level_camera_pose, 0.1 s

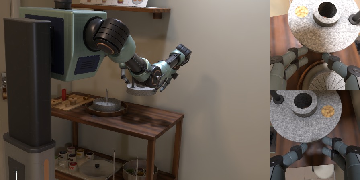R 143 446 1721, -44 86 25, 51 1 86, 28, tips 0 -23 146, 12 22 147, -12 21 146. L 3 447 1829, 34 87 -36, -69 -2 -72, 28, tips 0 23 145, 12 -22 147, -12 -21 147. Base. Camera 1490, 1 26 97, 100 -5 0
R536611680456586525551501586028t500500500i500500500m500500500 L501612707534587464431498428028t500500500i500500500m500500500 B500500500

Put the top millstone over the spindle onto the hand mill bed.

R531610683454584528553500585012t500507499i500495499 L505610703539584463432499427013t500491498i500507498m500499499 B499506500
